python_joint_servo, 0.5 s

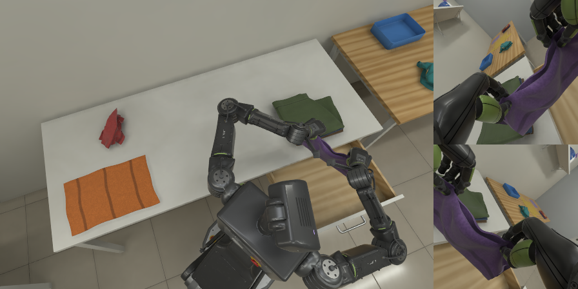R joints 66 32 -51 119 37 -93 47, 514 -84 1015, 25 2 -97, 93 27 24, 0, tips 17 47 121, 23 62 126, 3 58 125, -13 52 121, -28 54 110. L joints 86 40 -76 120 46 -81 62, 509 89 1012, 25 0 -97, -93 26 -24, 0, tips 18 -48 120, 20 -64 127, 4 -59 126, -12 -53 122, -27 -55 109. Torso joints 375. Base. Camera -164 14 2066, 30 31 -90, 69 -72 -2
right.servo_j([1.149, 0.551, -0.895, 2.076, 0.653, -1.619, 0.821])
right.gripper.move(0.000)
right.move_thumb(0.017, 0.047, 0.121)
right.move_index(0.023, 0.062, 0.126)
right.move_middle(0.003, 0.058, 0.125)
right.move_ring(-0.013, 0.052, 0.121)
right.move_little(-0.028, 0.054, 0.110)
left.servo_j([1.499, 0.704, -1.328, 2.102, 0.797, -1.409, 1.091])
left.gripper.move(0.000)
left.move_thumb(0.018, -0.048, 0.120)
left.move_index(0.020, -0.064, 0.127)
left.move_middle(0.004, -0.059, 0.126)
left.move_ring(-0.012, -0.053, 0.122)
left.move_little(-0.027, -0.055, 0.109)
torso.move(0.375)
base.move(0.000, 0.000, 0.000)

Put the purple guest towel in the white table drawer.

right.servo_j([1.150, 0.551, -0.895, 2.078, 0.653, -1.621, 0.822])
right.move_thumb(0.020, 0.077, 0.102)
right.move_index(0.019, 0.034, 0.114)
right.move_middle(0.004, 0.046, 0.120)
right.move_ring(-0.013, 0.050, 0.121)
right.move_little(-0.028, 0.053, 0.110)
left.servo_j([1.499, 0.705, -1.328, 2.104, 0.797, -1.408, 1.091])
left.move_thumb(0.020, -0.075, 0.104)
left.move_index(0.020, -0.036, 0.115)
left.move_middle(0.005, -0.046, 0.119)
base.move(0.027, 0.056, -0.254)
